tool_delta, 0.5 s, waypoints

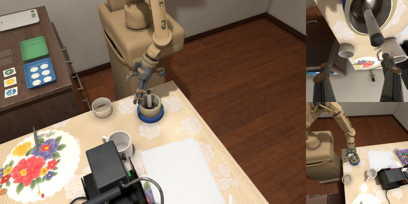R -91 599 553, -50 84 -21, 37 -1 -93, 106, tips 0 -62 122, 10 61 123, -10 61 123. Camera 738, -2 77 63, 100 2 0

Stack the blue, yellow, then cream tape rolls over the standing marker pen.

R440457580502499502500t500500500i500500500m500500500
